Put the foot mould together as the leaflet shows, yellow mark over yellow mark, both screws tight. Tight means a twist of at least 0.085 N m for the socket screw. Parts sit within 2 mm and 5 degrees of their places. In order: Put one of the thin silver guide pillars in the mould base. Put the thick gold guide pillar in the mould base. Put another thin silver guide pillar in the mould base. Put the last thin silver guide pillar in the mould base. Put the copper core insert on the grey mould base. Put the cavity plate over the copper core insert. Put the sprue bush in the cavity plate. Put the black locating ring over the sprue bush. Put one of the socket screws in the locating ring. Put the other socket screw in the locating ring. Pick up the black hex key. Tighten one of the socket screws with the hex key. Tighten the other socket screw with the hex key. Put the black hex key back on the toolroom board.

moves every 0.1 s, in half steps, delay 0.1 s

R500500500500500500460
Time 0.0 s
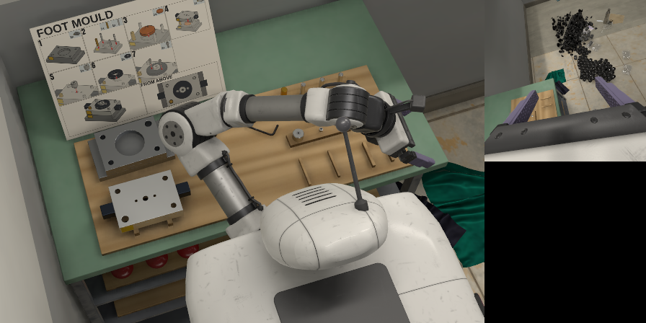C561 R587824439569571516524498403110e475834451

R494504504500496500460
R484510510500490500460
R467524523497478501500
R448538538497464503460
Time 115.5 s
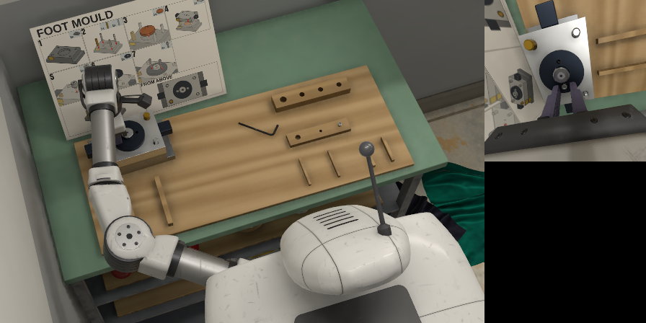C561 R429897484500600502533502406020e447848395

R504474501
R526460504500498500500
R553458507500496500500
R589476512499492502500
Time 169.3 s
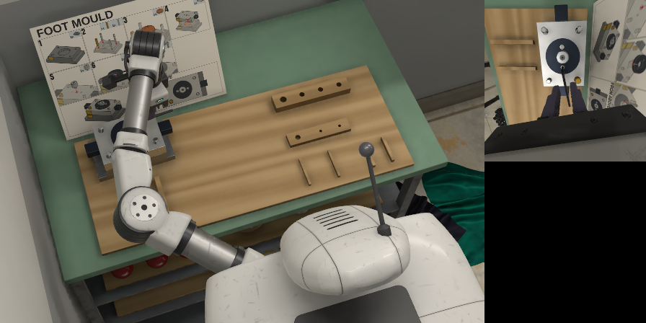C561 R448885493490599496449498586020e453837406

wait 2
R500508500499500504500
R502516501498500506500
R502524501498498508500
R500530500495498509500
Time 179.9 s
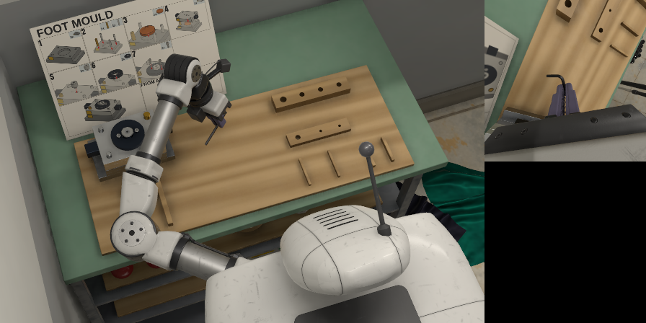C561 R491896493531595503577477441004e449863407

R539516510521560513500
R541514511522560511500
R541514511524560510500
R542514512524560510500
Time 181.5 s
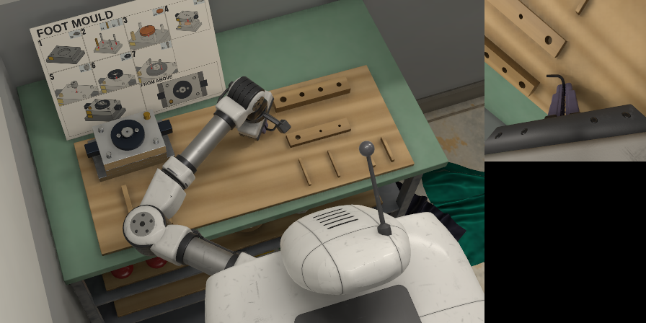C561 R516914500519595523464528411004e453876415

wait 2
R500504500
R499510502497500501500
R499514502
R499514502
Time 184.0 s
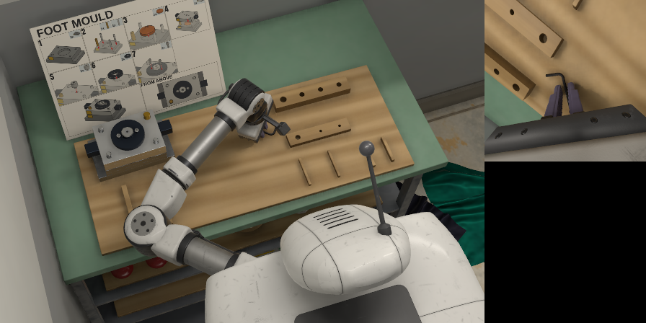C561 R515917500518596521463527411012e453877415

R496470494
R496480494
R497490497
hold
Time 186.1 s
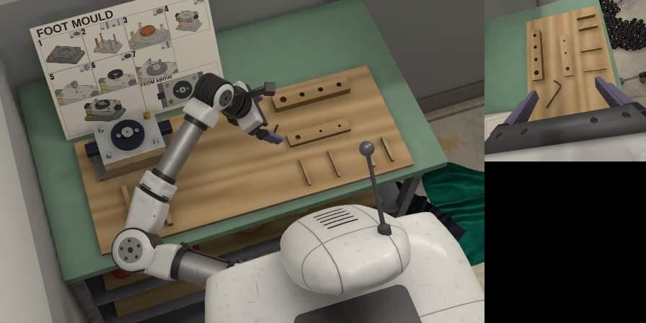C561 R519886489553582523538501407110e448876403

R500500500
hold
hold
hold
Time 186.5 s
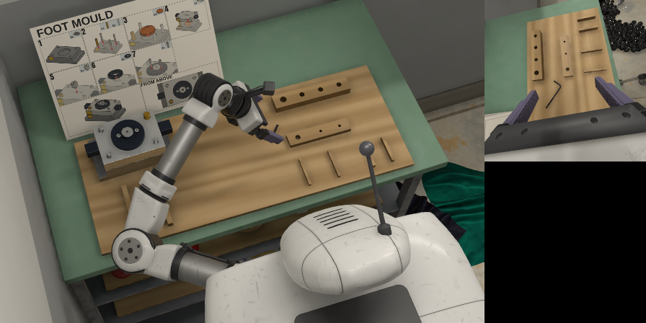C561 R519886489554581522538501407110e448876403

hold
hold
hold
hold
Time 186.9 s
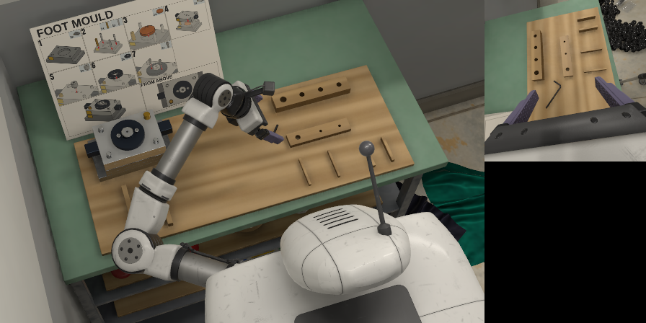C561 R519886489554581522538501407110e448876403

hold
hold
hold
hold
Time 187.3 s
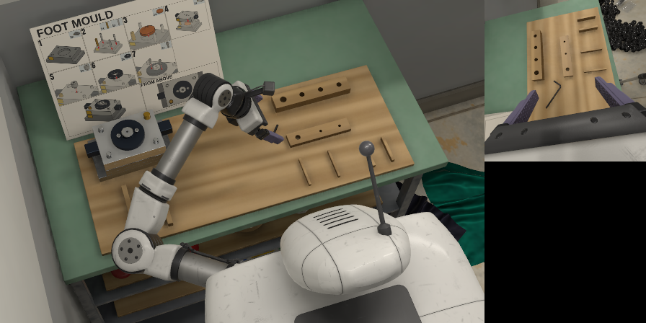C561 R519886489554581522538501407110e448876403

done
